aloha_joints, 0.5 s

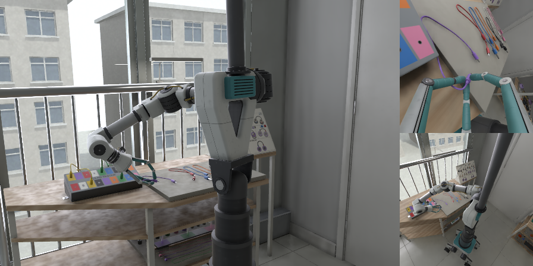R joints 87 -9 -122 54 -87 111 51, 472 -45 57, -20 -74 -64, -94 -3 34, 8, tips 0 -8 198, 14 7 199, -7 4 199. Torso joints 344. Base. Camera -628 870 533, 65 -74 -18, -75 -66 -1
[1.512, -0.150, -2.130, 0.945, -1.520, 1.933, 0.891, 0.05, 0.000, -0.008, 0.198, 0.014, 0.007, 0.199, -0.007, 0.004, 0.199, 0.344, 0.000, 0.000, 0.000]

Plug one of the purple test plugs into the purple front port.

[1.683, 0.069, -1.960, 1.303, -1.509, 1.733, 1.203, 0.00, 0.000, 0.000, 0.195, 0.001, 0.000, 0.194, 0.004, -0.003, 0.195, 0.344, 0.000, 0.000, 0.000]
